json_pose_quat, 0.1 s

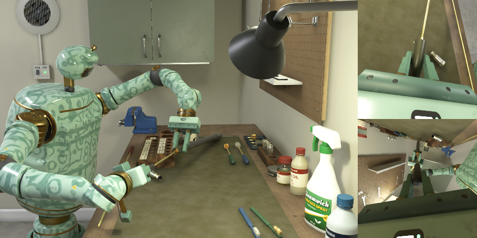R 525 -336 1034, 9 99 -8, -91 5 -42, 19. L 551 -22 1013, -3 -63 -78, -100 7 -1, 28. Base. Camera 892 -1304 1397, -25 95 -20, 97 26 -1
{"right": {"position": [0.525, -0.336, 1.034], "rotation": [0.586, -0.601, 0.424, 0.340], "gripper": 0.019}, "left": {"position": [0.551, -0.022, 1.013], "rotation": [0.239, 0.641, -0.691, 0.232], "gripper": 0.028}, "base": [0.000, 0.000, 0.000]}

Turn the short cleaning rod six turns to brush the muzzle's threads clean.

{"right": {"position": [0.524, -0.334, 1.035], "rotation": [0.585, -0.603, 0.424, 0.338], "gripper": 0.000}, "left": {"position": [0.550, -0.022, 1.016], "rotation": [0.240, 0.641, -0.691, 0.232], "gripper": 0.000}}
